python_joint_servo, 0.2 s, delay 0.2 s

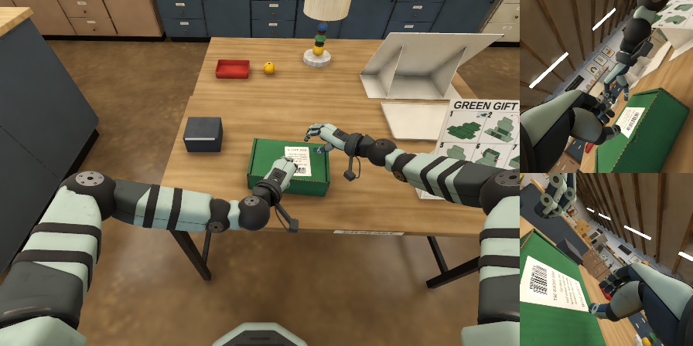R joints 91 39 43 68 -33 -18 -79, 654 -159 123, 40 47 -79, 49 61 62, 29, tips 12 17 105, 17 58 105, 3 59 105, -11 59 102. L joints 78 20 67 109 -24 61 -103, 525 -81 137, 55 -26 -79, -69 40 -61, 14, tips 13 -26 104, 18 -53 105, 3 -53 105, -10 -53 102. Torso joints 723. Base. Head 0 53. Camera 129 -1 669, 60 0 -80, 0 -100 0
right.servo_j([1.583, 0.678, 0.758, 1.191, -0.576, -0.313, -1.372])
right.gripper.move(0.029)
right.move_thumb(0.012, 0.017, 0.105)
right.move_index(0.017, 0.058, 0.105)
right.move_middle(0.003, 0.059, 0.105)
right.move_ring(-0.011, 0.059, 0.102)
left.servo_j([1.369, 0.355, 1.174, 1.896, -0.415, 1.058, -1.801])
left.gripper.move(0.014)
left.move_thumb(0.013, -0.026, 0.104)
left.move_index(0.018, -0.053, 0.105)
left.move_middle(0.003, -0.053, 0.105)
left.move_ring(-0.010, -0.053, 0.102)
torso.move(0.723)
base.move(0.000, 0.000, 0.000)
head.move(-0.001, 0.919)

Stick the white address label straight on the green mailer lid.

right.servo_j([1.505, 0.694, 0.761, 1.116, -0.640, -0.367, -1.372])
right.gripper.move(0.027)
right.move_thumb(0.012, 0.020, 0.104)
right.move_index(0.017, 0.059, 0.106)
right.move_middle(0.003, 0.058, 0.106)
left.servo_j([1.353, 0.398, 1.250, 1.915, -0.272, 1.025, -1.749])
left.move_thumb(0.012, -0.026, 0.104)
left.move_index(0.018, -0.053, 0.106)
